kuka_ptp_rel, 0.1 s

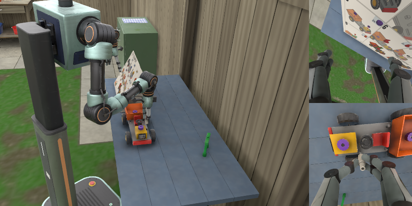R joints -18 10 124 12 -103 -52, 322 -256 943, 3 5 -100, 52 85 5, 5, tips 0 -11 145, 12 10 146, -12 11 146. L joints 20 16 88 15 -108 89, 515 335 989, 0 0 -100, 0 -100 0, 126, tips 0 75 145, 12 -74 147, -12 -74 147. Torso joints 883. Base. Camera -511 -1202 1778, 59 63 -51, 75 -67 4

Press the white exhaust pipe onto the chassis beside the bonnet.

R: PTP_REL {A1 -0.23, A2 -0.33, A3 -1.38, A4 -0.38, A5 1.55, A6 -0.47}
R: GRIP(0.0)
